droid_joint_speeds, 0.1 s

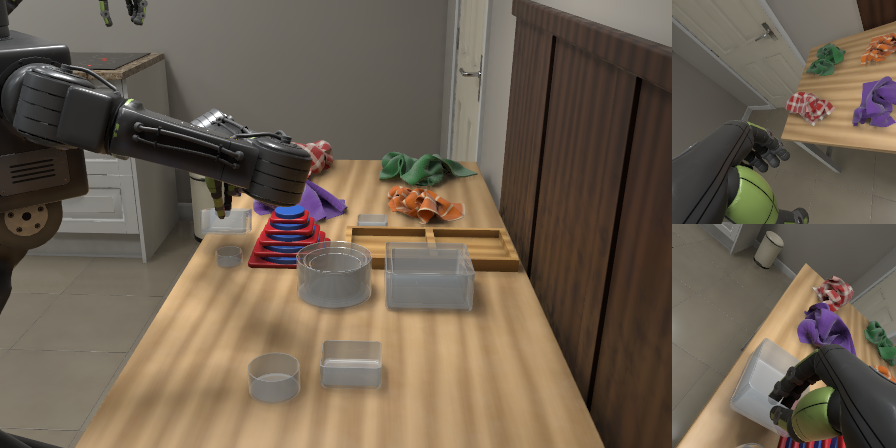R joints 68 38 -86 121 47 -61 41, 401 -18 93, 0 1 -100, 67 74 1, 0, tips 15 40 124, 24 53 126, 6 54 126, -10 41 58, -21 41 52. L joints 118 75 -69 107 91 -102 32, 398 372 446, 0 0 -100, -100 0 0, 55, tips 15 -12 124, 21 -82 126, 4 -82 125, -12 -83 122, -27 -84 109. Torso joints 429. Base. Camera -258 -1211 591, 58 72 -37, 78 -63 0

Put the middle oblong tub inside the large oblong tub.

[0.50, 0.05, 0.31, 0.18, 0.65, -0.38, 0.05, 1.00, 0.000, 0.000, 0.000, 0.000, 0.000, 0.000, -0.005, -0.014, -0.007, 0.000, 0.000, 0.000, 0.000, 0.000, 0.000, 0.00, 0.00, 0.00, 0.00, 0.00, 0.00, 0.00, 0.43, 0.000, 0.000, 0.000, 0.000, 0.000, 0.000, 0.000, 0.000, 0.000, 0.000, 0.000, 0.000, 0.000, 0.000, 0.000, 0.000, 0.000, 0.000, 0.00]
